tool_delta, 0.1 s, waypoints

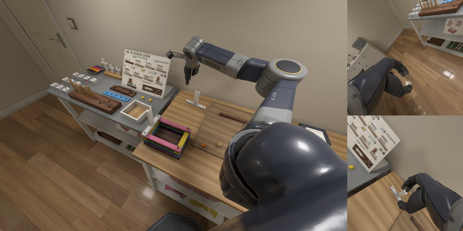R 79 389 652, 0 100 1, 13 -1 99, 34, tips 15 22 124, 24 71 126, 6 71 125, -10 40 66, -21 39 59. L -538 400 -21, 0 100 0, 70 0 -72, 32, tips 15 -23 124, 23 -70 125, 7 -70 125, -10 -40 66, -22 -39 59. Base. Head -34 46. Camera 651, 0 72 69, 100 0 0

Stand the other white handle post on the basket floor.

R457553545500500532501t499499500i501500500m500500500r500500500l501500500 L500500500500500500501t500501500i500500500m500500500r500499499l501500499 B500500500 E503499
